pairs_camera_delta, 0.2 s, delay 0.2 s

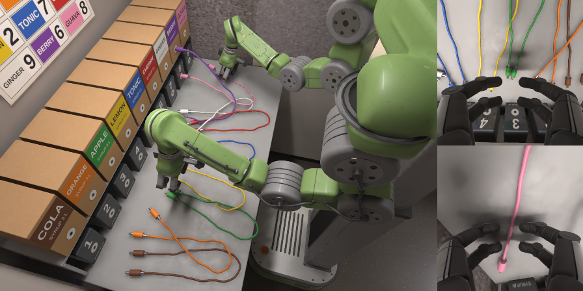R 36 -319 1248, -10 49 86, -51 72 -47, 28, tips 19 -22 130, 18 22 131, -18 21 131, -18 -22 131. L -131 95 817, -6 53 84, -27 80 -53, 24, tips 18 20 131, 18 -20 131, -18 -20 131, -18 20 131. Base. Camera 1721, -4 -56 -83

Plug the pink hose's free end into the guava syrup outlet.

R: position x=-29 y=-20 z=+21 rotation rx=-1.8 ry=+7.6 rz=+5.3 grip=+2 thumb thumb_x=+0 thumb_y=+0 thumb_z=+0 index index_x=+0 index_y=+0 index_z=+0 middle middle_x=+0 middle_y=+1 middle_z=+0 ring ring_x=+0 ring_y=-1 ring_z=+0 | L: position x=-1 y=+0 z=+1 grip=-1 thumb thumb_x=+0 thumb_y=+0 thumb_z=+0 index index_x=+0 index_y=+0 index_z=+0 middle middle_x=+0 middle_y=+0 middle_z=+0 ring ring_x=+0 ring_y=+0 ring_z=-1 | base forward=+0 left=+0 turn_left=+0.0
